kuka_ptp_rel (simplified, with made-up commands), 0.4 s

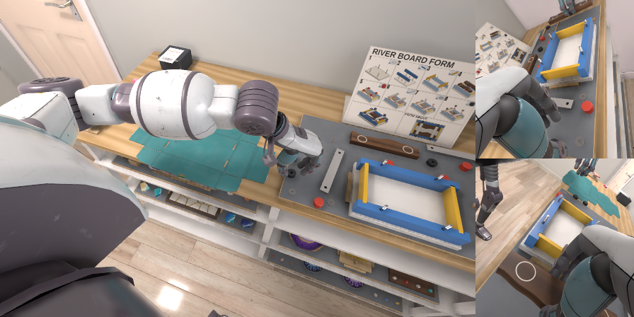R joints 65 51 -52 65 103 -93 -96, 685 -439 103, 0 -1 -100, -23 97 -1, 44, tips 21 23 153, 29 87 155, 5 88 154. L joints 54 57 -61 134 49 -65 27, 481 100 146, 0 0 -100, -71 70 0, 33, tips 21 -32 153, 30 -85 155, 6 -85 154. Torso joints 555. Base. Camera 108 40 675, 49 32 -81, 55 -84 0

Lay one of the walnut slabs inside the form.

R: PTP_REL {A1 -3.19, A2 4.84, A3 1.16, A4 13.63, A5 0.09, A6 12.97, A7 21.35}
R: GRIP(29.5)
L: GRIP(32.7)
